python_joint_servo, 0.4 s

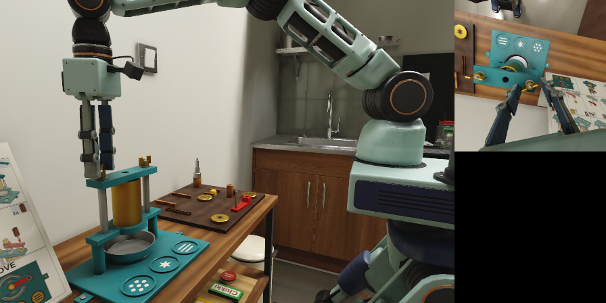R joints -24 48 27 63 -21 73 -158, 520 385 229, 0 0 -100, -45 89 0, 49. Torso joints 344. Base. Camera 78 727 339, 45 -88 -17, -89 -46 1
arm.servo_j([-0.419, 0.835, 0.478, 1.103, -0.365, 1.279, -2.751])
arm.gripper.move(0.049)
torso.move(0.344)
base.move(0.000, 0.000, 0.000)

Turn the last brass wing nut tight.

arm.servo_j([-0.403, 0.841, 0.505, 1.103, -0.385, 1.282, -2.875])
